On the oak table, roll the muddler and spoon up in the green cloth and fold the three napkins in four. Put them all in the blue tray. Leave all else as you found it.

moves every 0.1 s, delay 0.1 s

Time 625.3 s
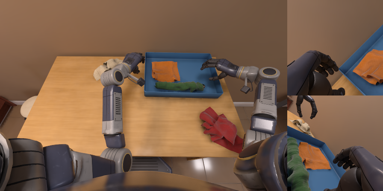C560 R588637363457584533434446552066t515507625i521587626m504587626r487588622l473589609e597614266 L495628369522587545464550421040t515481624i521426625m504425626r487425622l472424609e475626255 E500560

R503501499500497500500l500505498
R501500499500498500500l500505498
Rl500502499
R499499499
Rl499500500
R499500499l500499501
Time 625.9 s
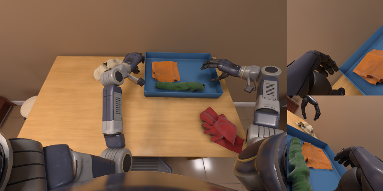C560 R589637363455584531431445548080t515499625i521594625m504594626r487595622l473595607e599611270 L495628369522587545464550421040t515481624i521426625m504425626r487425622l472424609e475626255 E500560

R499506499
R499512499l500501500
R499516499
R499519500
R498519500
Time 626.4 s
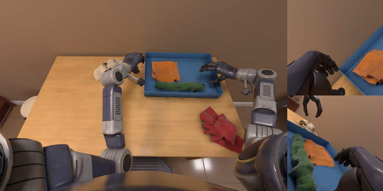C560 R589644363455584531431445548080t515499625i521594625m504594626r487595622l472596607e598611270 L495628369522587545464550421040t515481624i521426625m504425626r487425622l472424609e475626255 E500560

R498517499
R499513499
R499510499e501498502
R498508499501500500500e501498501
R498507498
